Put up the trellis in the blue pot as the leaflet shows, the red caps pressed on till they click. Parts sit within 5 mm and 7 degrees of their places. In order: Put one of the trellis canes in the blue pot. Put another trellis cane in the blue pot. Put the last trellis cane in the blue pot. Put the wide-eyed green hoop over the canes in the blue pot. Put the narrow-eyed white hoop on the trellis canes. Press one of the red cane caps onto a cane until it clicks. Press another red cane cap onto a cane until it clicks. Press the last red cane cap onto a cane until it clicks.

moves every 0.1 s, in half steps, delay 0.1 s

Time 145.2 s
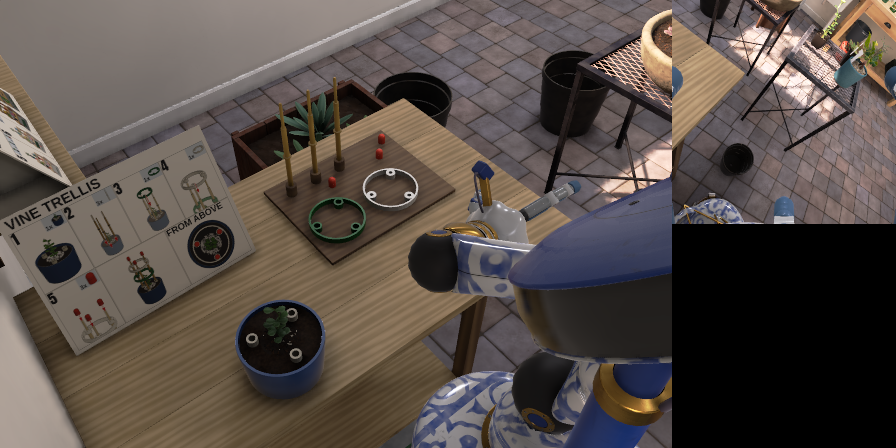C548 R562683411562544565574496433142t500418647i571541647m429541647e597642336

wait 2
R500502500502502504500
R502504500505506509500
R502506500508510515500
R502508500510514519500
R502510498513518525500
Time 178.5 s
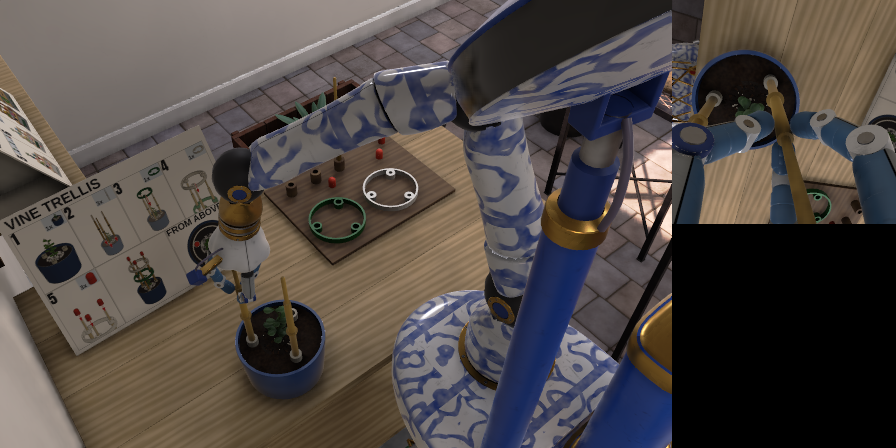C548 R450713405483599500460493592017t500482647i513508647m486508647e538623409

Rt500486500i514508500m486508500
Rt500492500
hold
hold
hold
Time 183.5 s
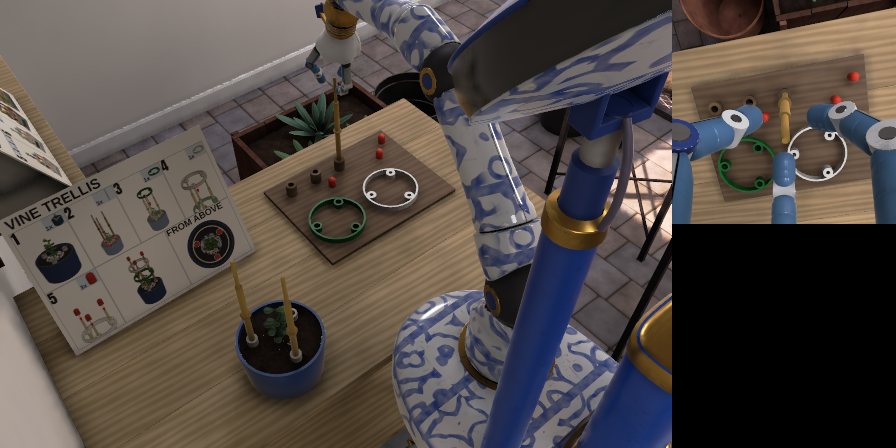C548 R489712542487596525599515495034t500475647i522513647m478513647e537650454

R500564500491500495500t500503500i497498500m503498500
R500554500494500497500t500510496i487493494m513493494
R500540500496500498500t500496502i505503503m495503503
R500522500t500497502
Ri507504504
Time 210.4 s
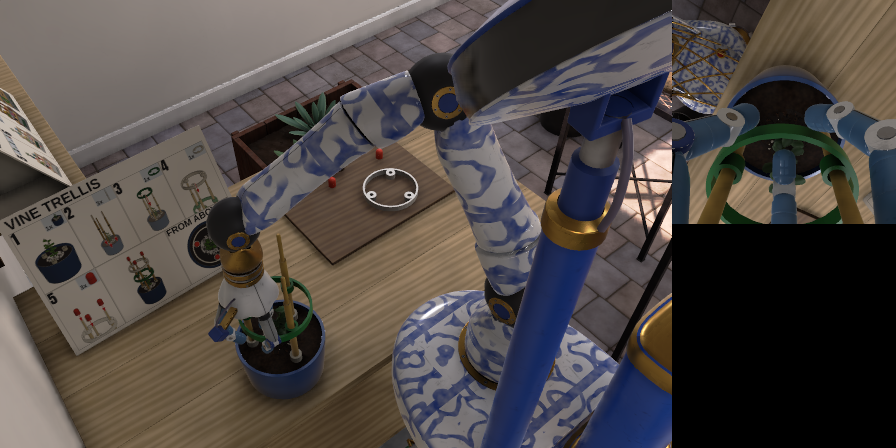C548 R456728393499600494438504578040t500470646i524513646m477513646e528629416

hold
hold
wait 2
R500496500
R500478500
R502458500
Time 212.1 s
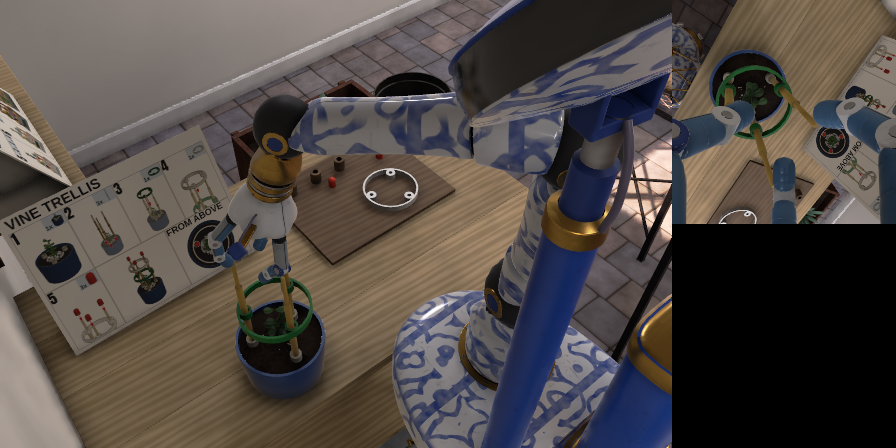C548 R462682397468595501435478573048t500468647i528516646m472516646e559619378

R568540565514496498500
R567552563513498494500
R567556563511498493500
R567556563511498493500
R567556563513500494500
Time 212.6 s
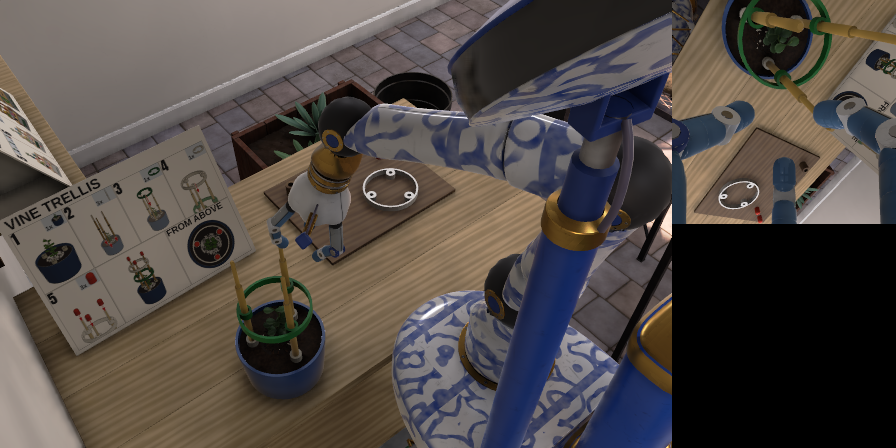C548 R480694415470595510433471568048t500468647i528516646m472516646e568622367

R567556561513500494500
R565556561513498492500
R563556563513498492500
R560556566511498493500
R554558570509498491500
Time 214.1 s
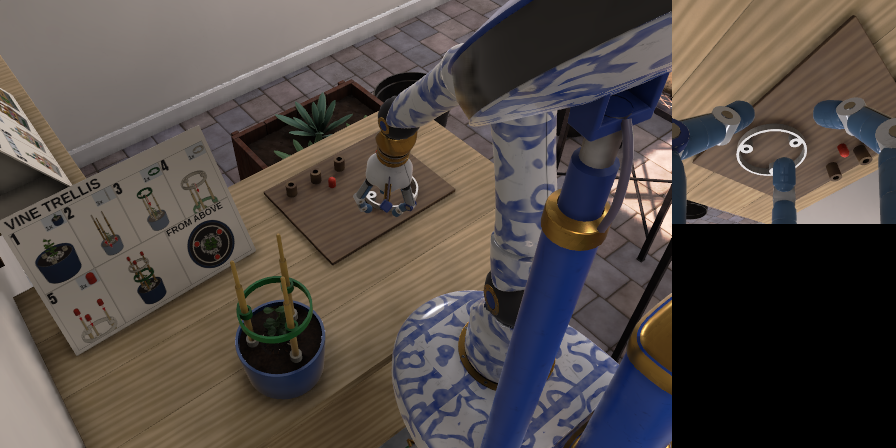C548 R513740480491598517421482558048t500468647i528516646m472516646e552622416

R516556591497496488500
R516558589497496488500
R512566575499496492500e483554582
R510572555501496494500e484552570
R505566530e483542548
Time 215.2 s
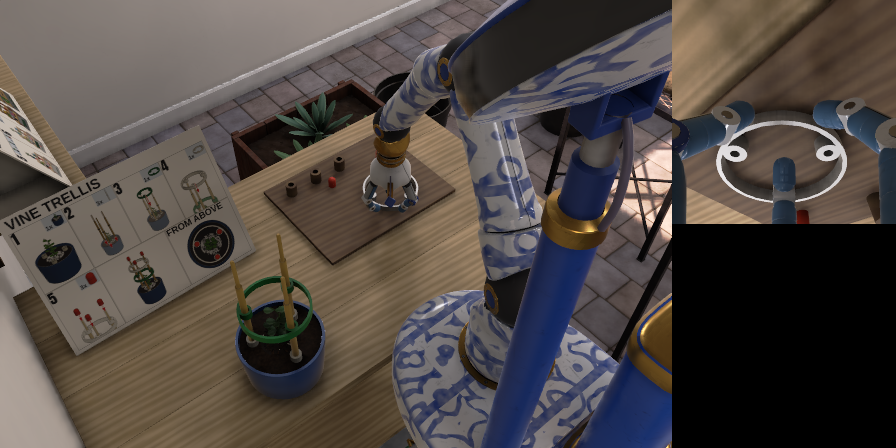C548 R517766504500599514417492555048t500468647i528516646m472516646e543642449

R502512500496498498500
R502516500494498501500t500506499m504498500
R502514500492500501500t500505500i496498500m504497500
R502514500494500499500i496498500m504497500
R502514500494500499500i496498500
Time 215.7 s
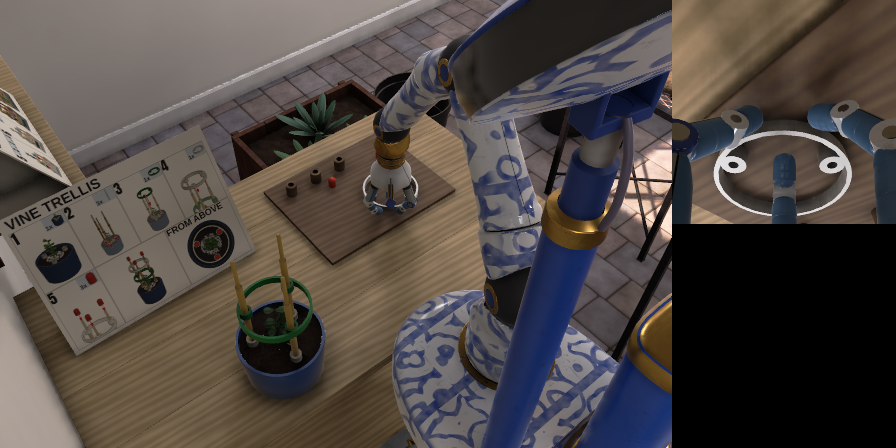C548 R518769504500600510416495554037t500475646i524513646m477514646e544645452

R502508500t500503499i497498499m504498499
Rt500500499i499499500m501500500
Rt500499500
Ri500500501
Rt500509501i491496501m509494501
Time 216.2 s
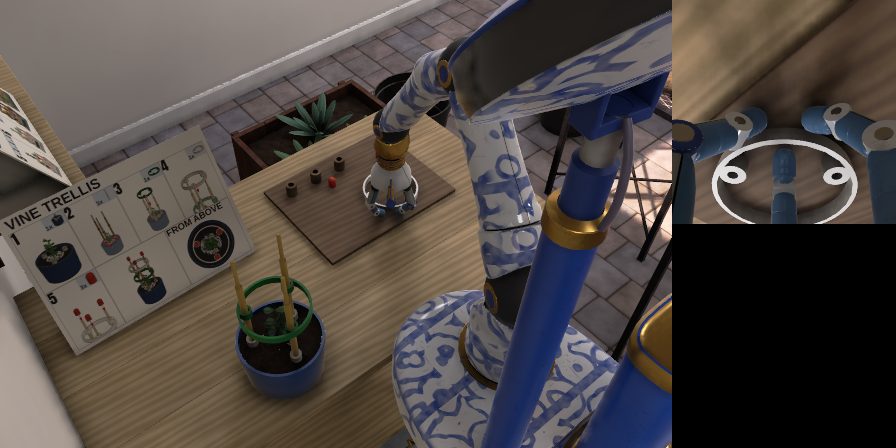C548 R518771504501600507416497554030t500477646i520511646m480512646e544646454

Ri490495500m510494500
Rm511493499
Rm510494497
hold
Ri498499500m508496496
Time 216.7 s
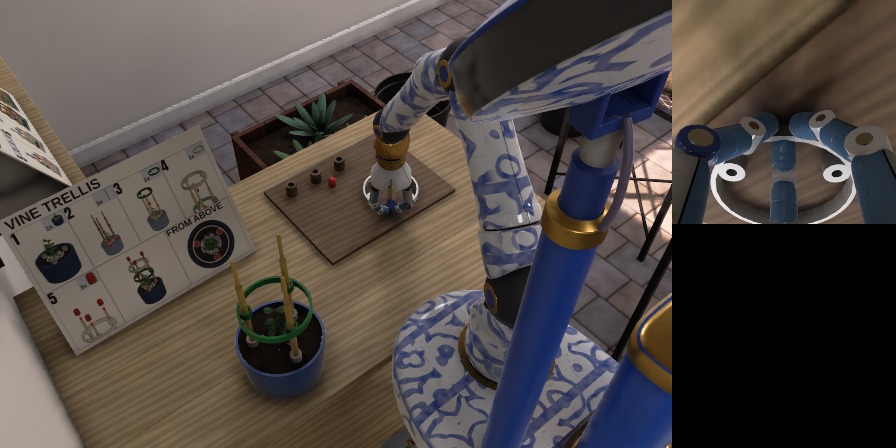C548 R518771504501600507416497554008t500486647i512506647m492504646e544646454

Rt500500499i496499500m511494494
Ri494499500m514493492
Rt500501498i493499499m516492490
Rt500503498i491500497m517492488
Rt500505498i490502496m518492487
hold
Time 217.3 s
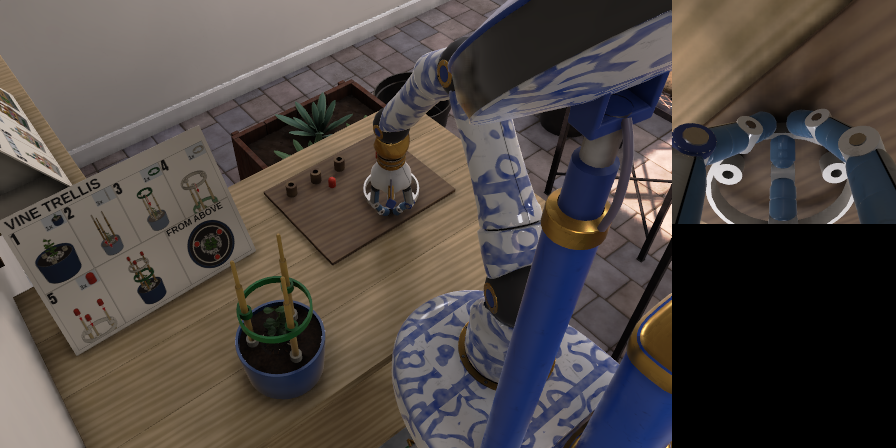C548 R518771504501600507416497554006t500485646i512504648m494502645e544646454

hold
R500476500
R498452502
R500446500
R500456500498500500500
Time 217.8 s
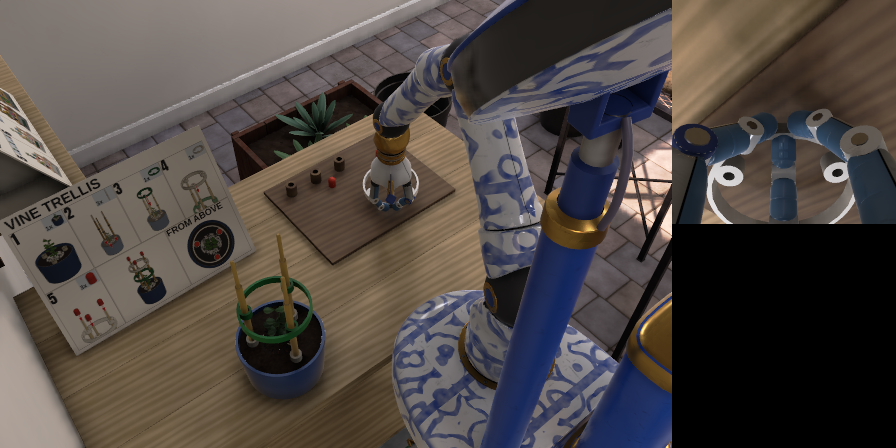C548 R518766504501600507416497554006t500486646i512505648m495503645e545644451

R500476500
hold
hold
R490482483500502500500
R478460462500504500500
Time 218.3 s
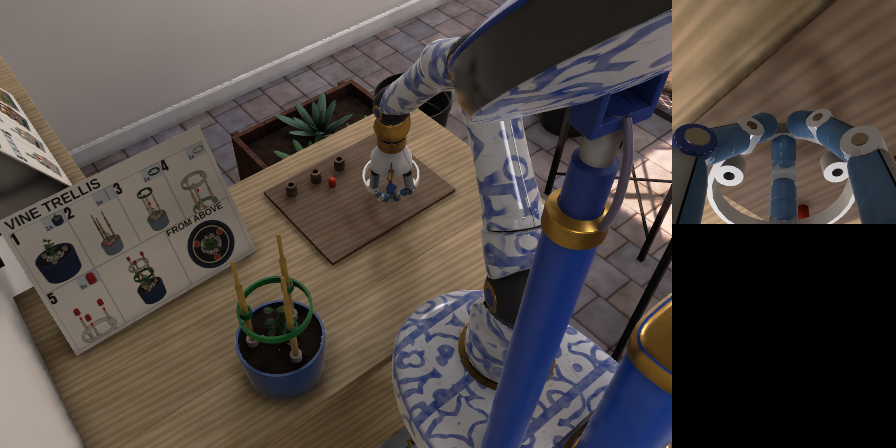C548 R518760504500600506416497554006t500486646i512505648m495503645e547641449

R469444443500506502500
R466436433498506502500
R464432432498506500500
R462432430498506500500
R460432430496506500500
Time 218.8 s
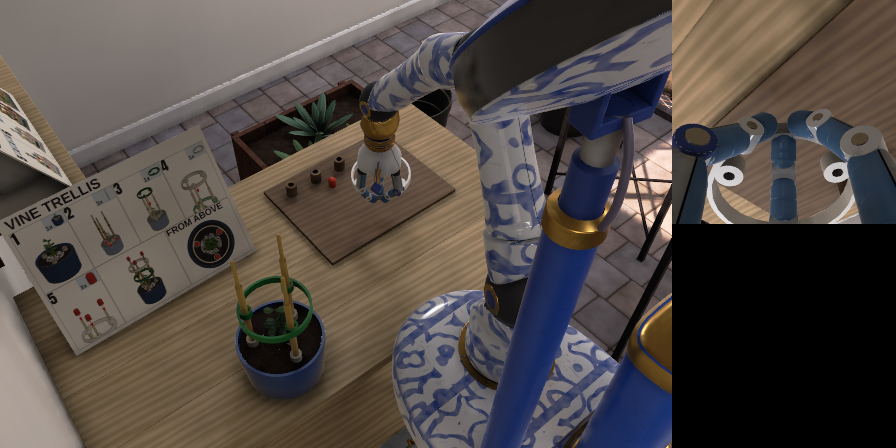C548 R510745489500600506419496559006t500486646i512505648m495503645e546630433

R462432430496506500500
R460434428498506502500
R460436426498506502500
R460438426496506500500
R457438424496506500500
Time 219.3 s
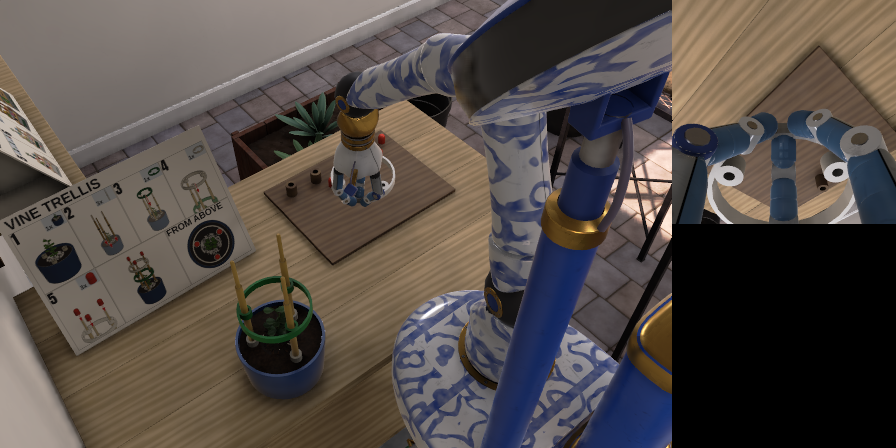C548 R499727469498600505423495563006t500486646i512505648m495503645e548622415

R457438424498506500500
R457440424498506502500
R457440424496506502500
R457438424496506500500
R457440424498506500500
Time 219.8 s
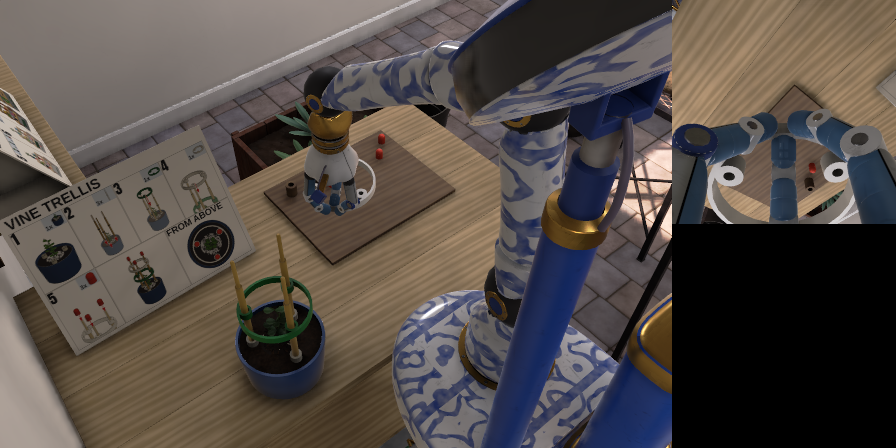C548 R487710448497600504427495568006t500486646i512505648m495503645e552619401

R457440424498506502500
R457440424496506502500
R455440424496506500500
R455444423498508500500
R453452421498508502500
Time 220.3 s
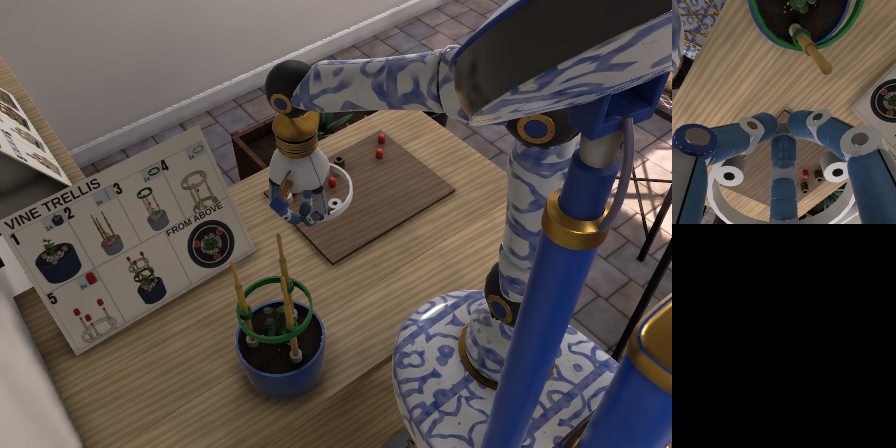C548 R476693426496600502431496572006t500486646i512505648m495503645e553618395

R452464415498506502500
R450478411496506502500
R450494411496506502500
R450506411498506502500
R452516411498506502500
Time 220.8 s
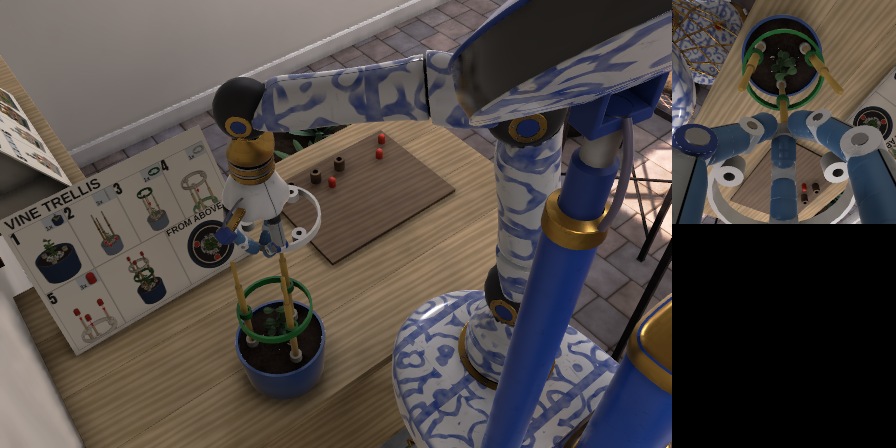C548 R462685402495600501436496577006t500486646i512505648m495503645e547619397

R454520417498504502500
R465516436498504502500
R475510455
R487506477
R495502492498500502500
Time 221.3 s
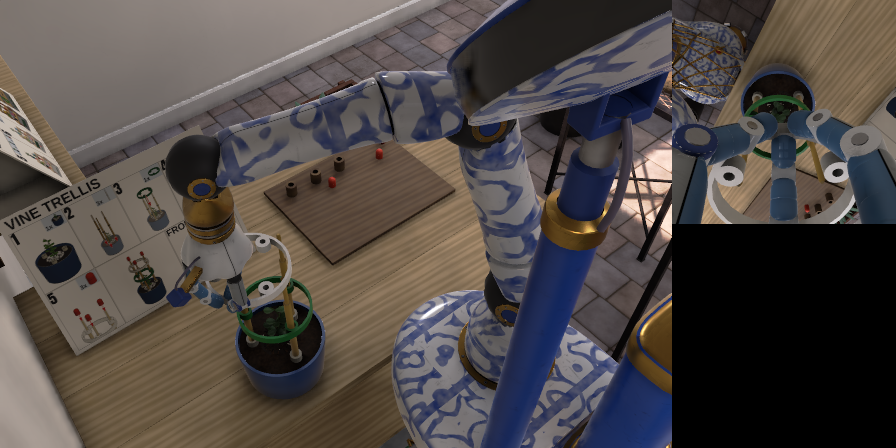C548 R452689382495600500439497579006t500486646i512505648m495503645e535623400

hold
hold
hold
hold
R500498502
R500498504
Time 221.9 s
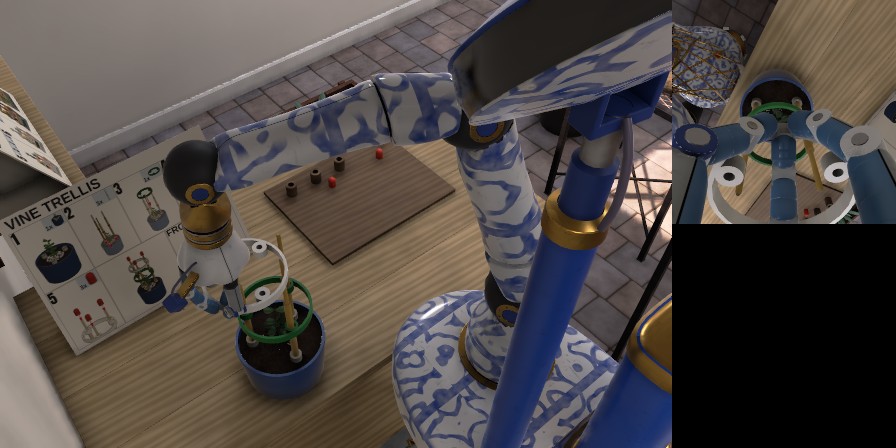C548 R451689381494600499439497579006t500486646i512505648m495503645e535623400

hold
hold
hold
R510504519
R520506538500502498500
R525506545
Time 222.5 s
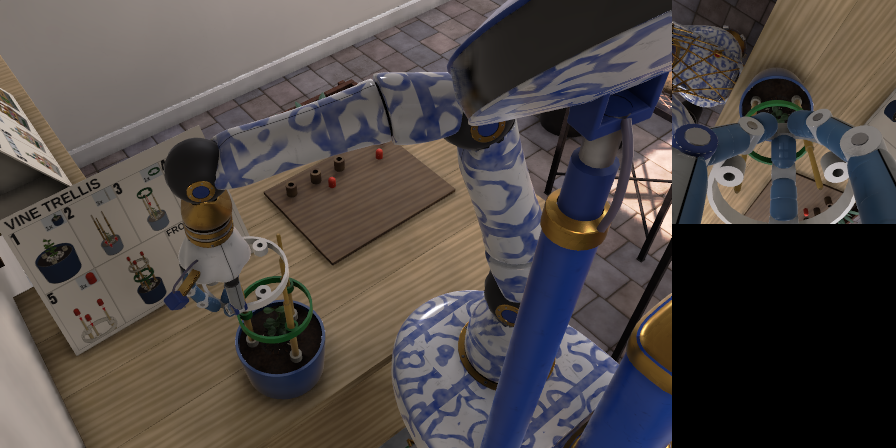C548 R452690383494600500439497579006t500486646i512505648m495503645e536622400

R523508544498502500500
R515512530
R508514517
R503518506
R502516502
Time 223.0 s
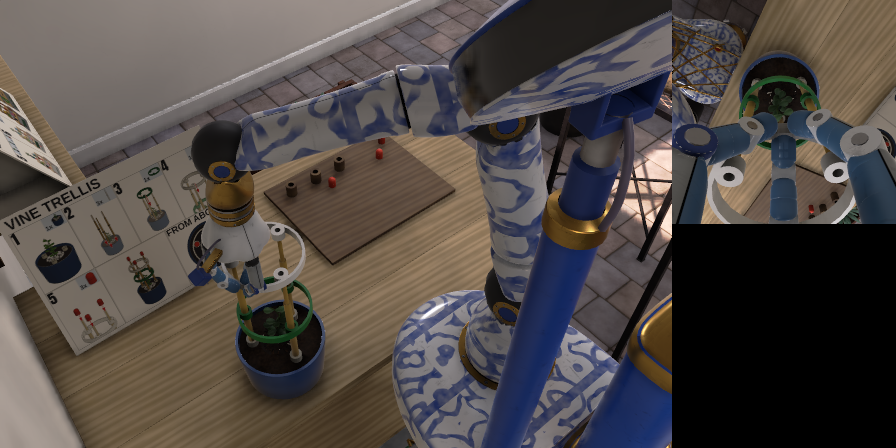C548 R457693392494600498440498580006t500486646i512505648m495503645e541621400

R500510500
hold
R500500500t500501501i496502498m501499499
Ri494502496m502499499
R500498500t500502501i492503495m503498498
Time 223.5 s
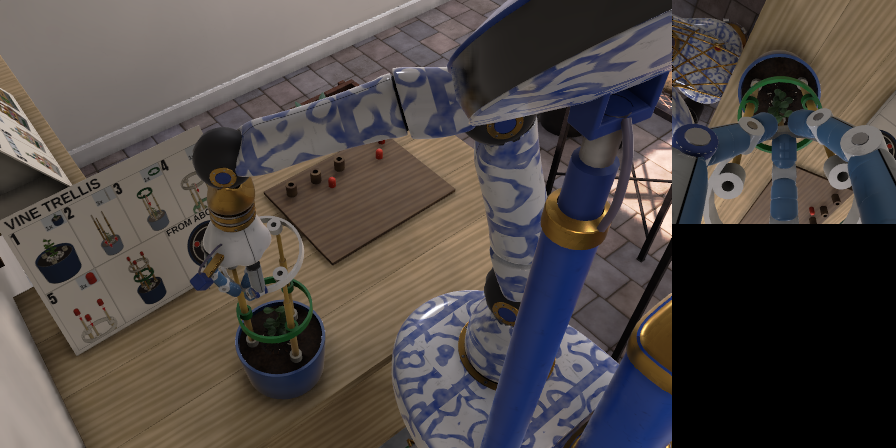C548 R457695393494600499440498580006t500486647i513505648m495503645e541621400

R500484500t500503500i491503495m506496497
R500466500t500503499i489502495m508495495
R500460500t500502497i489500495m511493493
R500464500
R500478500
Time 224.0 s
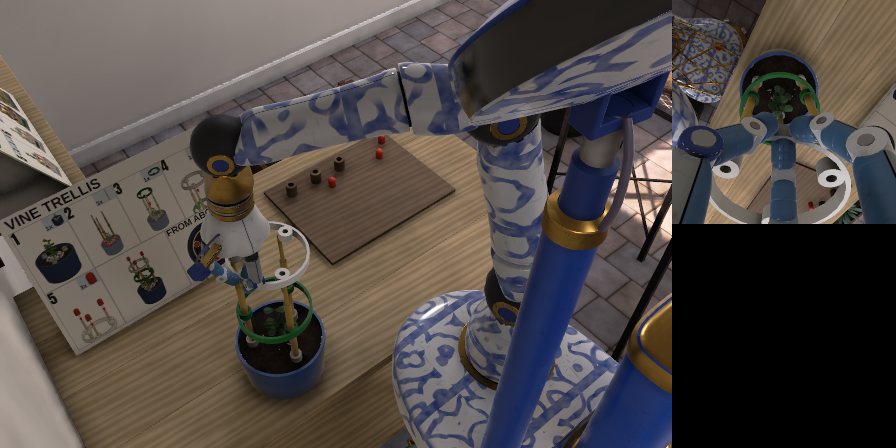C548 R457689393494600499440497580006t500486648i510507645m493504646e542620399

hold
hold
hold
R498502500506496497500
R496504500509494495500
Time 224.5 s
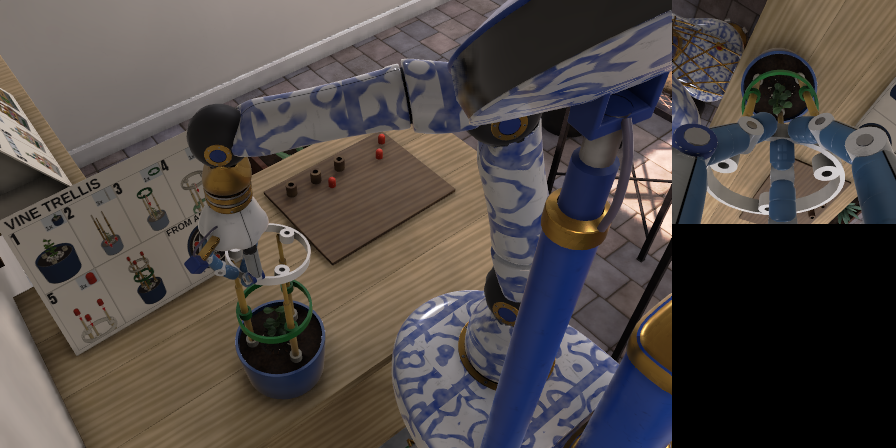C548 R457686393494600499440498580007t500485646i509507645m492503646e542620399

R494504501509492493500
R494504501509492493500
R494504499511492495500
R496506498511492495500
R496506500509492495500
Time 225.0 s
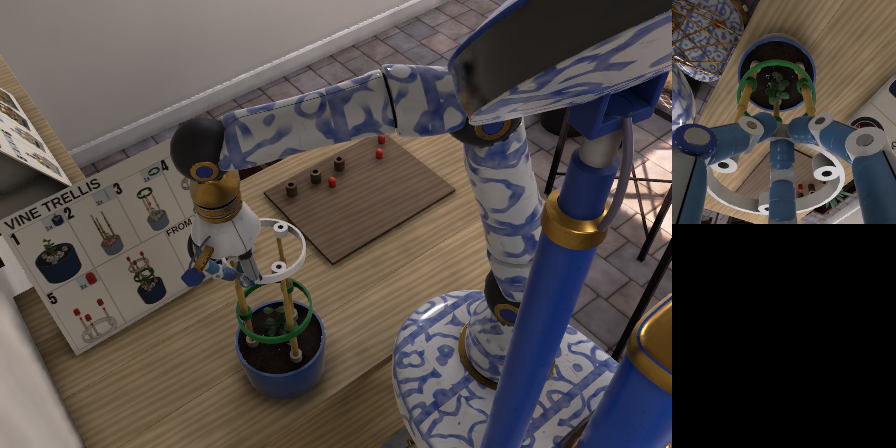C548 R455688393499600508435494575007t500485646i509507645m492503646e537622401

R496506500509492495500
R496504500509492495500e481508508
R496504500509494495500
R498502500506496497500
R500500498
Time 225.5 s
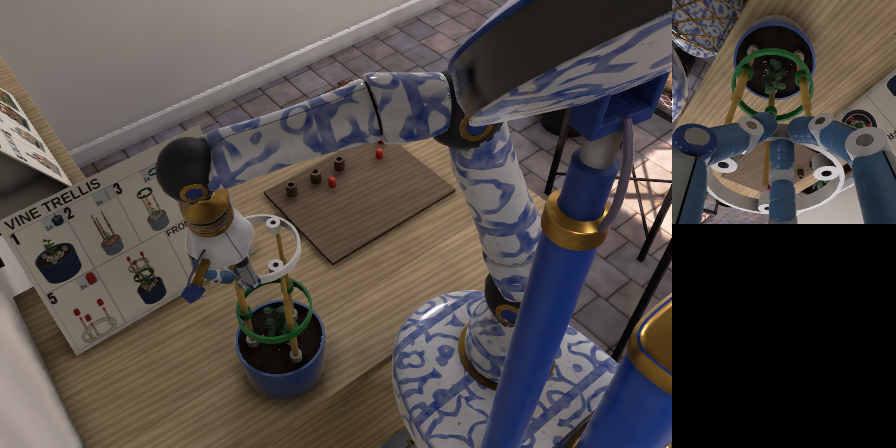C548 R454689393504599517429491570007t500485646i509507645m492503646e532624402

hold
hold
R504504500
R510508497
R512510497
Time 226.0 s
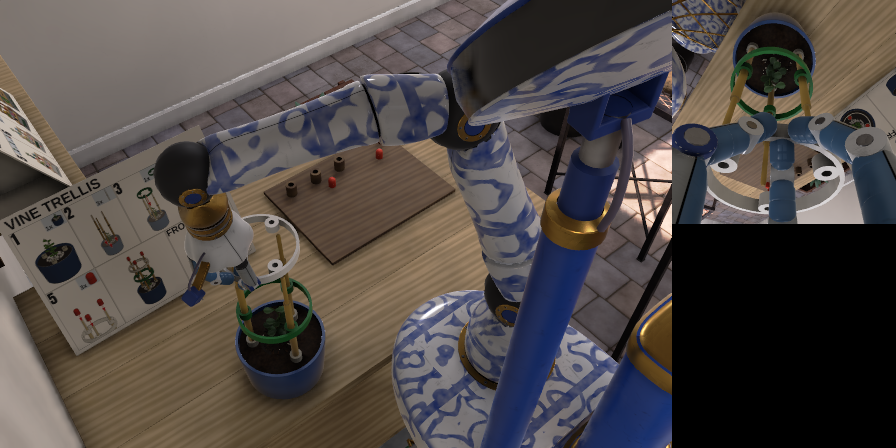C548 R455690393504598518428490569007t500485646i509507645m492503646e532624402

R510508497
R506504497
hold
R500500500
hold
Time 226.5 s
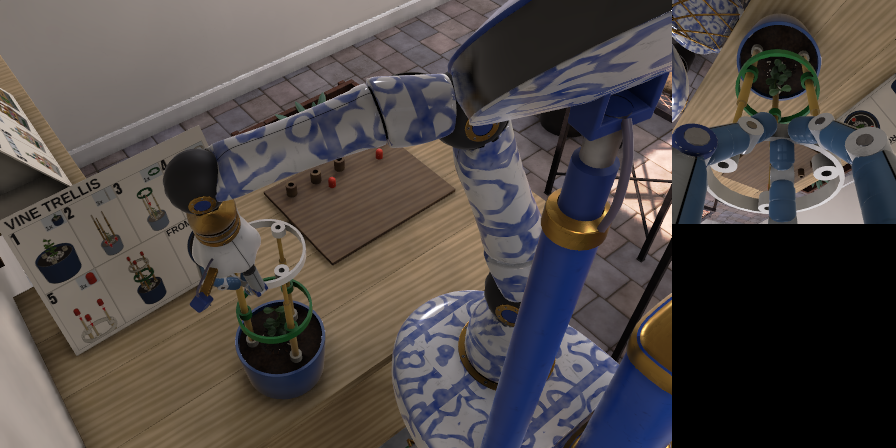C548 R457692392504598518428490569007t500485646i509507645m492503646e533623401

hold
R500504500
R500508498
R500510498
R500512500
R500512502
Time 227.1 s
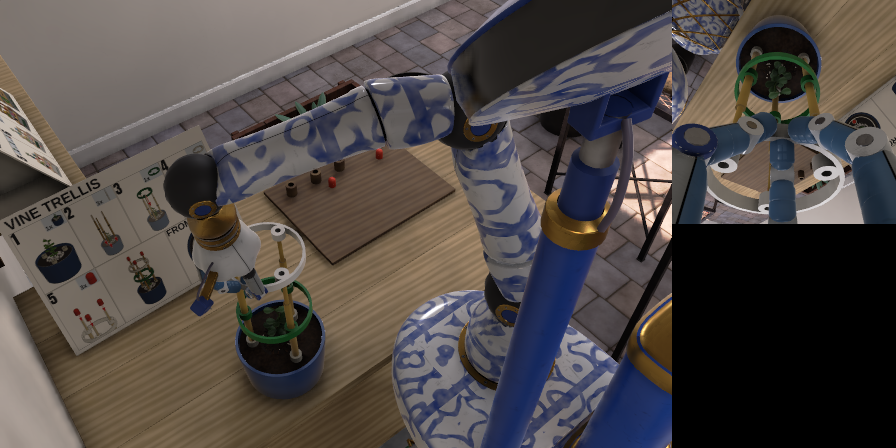C548 R456694392504598518428490569007t500485646i509507645m492503646e533623401

R500510502
hold
hold
R500500500
hold
R500502500
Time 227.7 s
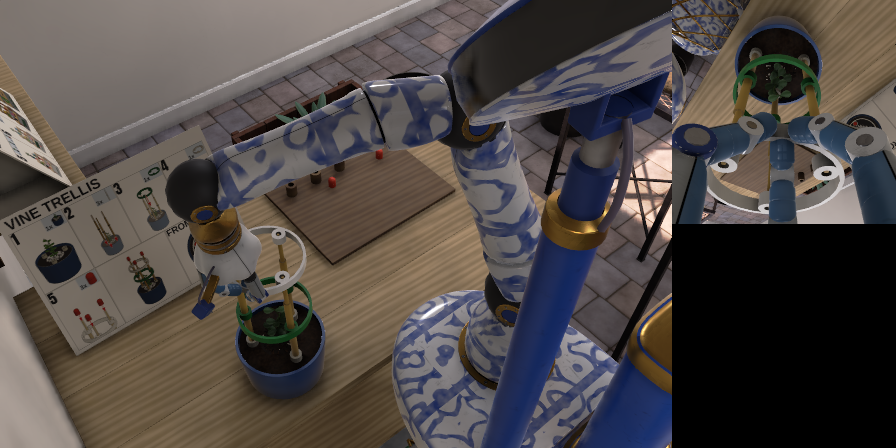C548 R456696392504598518428490569007t500485646i509507645m492503646e533623401

R502516500
R502534500
R500544500502498500500
R500544500
R502540500
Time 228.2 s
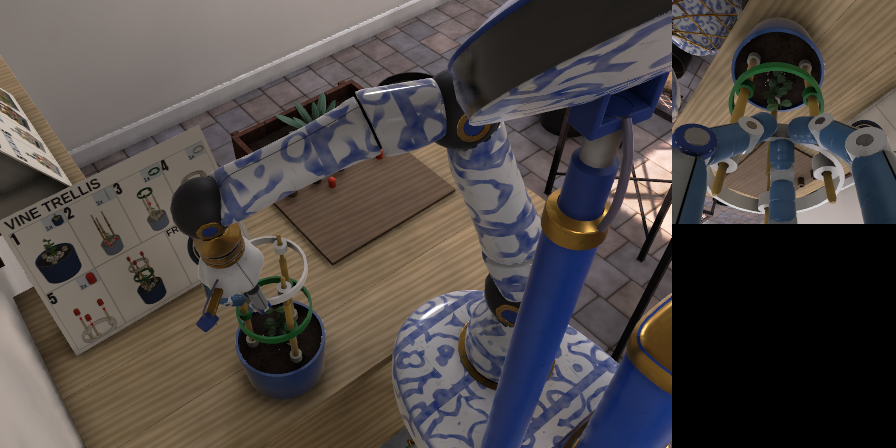C548 R456704392504598518428490569007t500485646i509507645m492503646e531624402

R502532500
R500516500
hold
hold
Rt500501500i501499501m503499499
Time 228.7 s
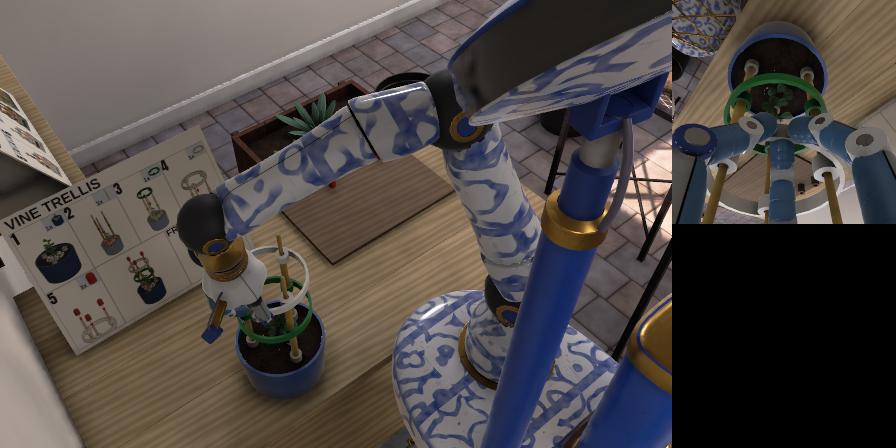C548 R456709392504598518428490569007t500485646i509507645m492503646e530625402

Ri500500501m501500500
Rt500499500i500501500m499500500
Ri500501499m499500499
Rt500498499i501502499m499501499
Rt500497500i502502500m499501500
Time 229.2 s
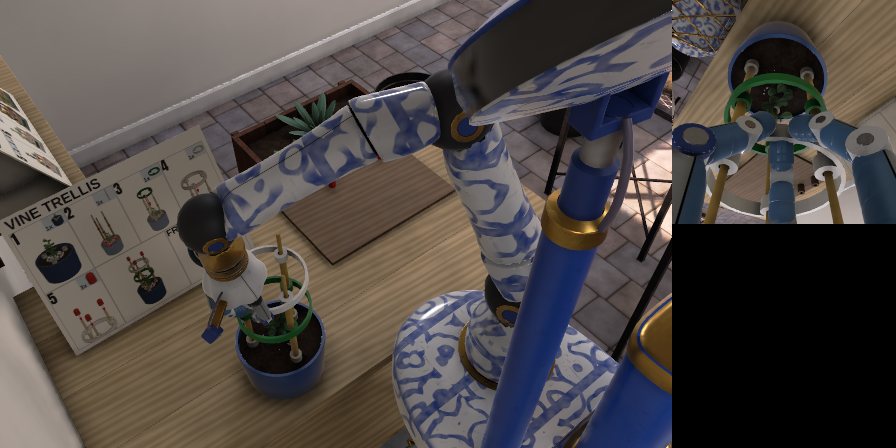C548 R456709392504598518428490568010t500484647i510507645m490504646e530625402

Rt500493500i505504500m494504500
Rt500489500i511506501m487508500
Rt500486500i515508501m484511501
Ri513506501m487509501
hold
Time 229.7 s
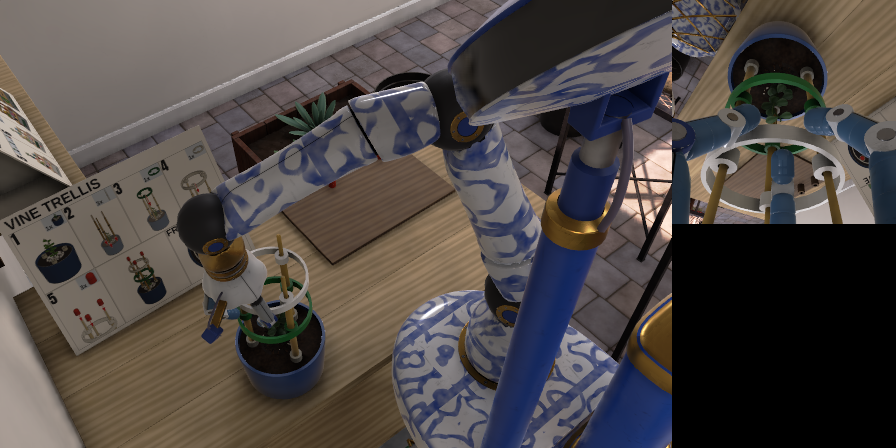C548 R456709392504598518428490568039t500470646i523514646m477512646e530625402

hold
hold
Rm499501500
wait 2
R502496500
R502478500
R500458500
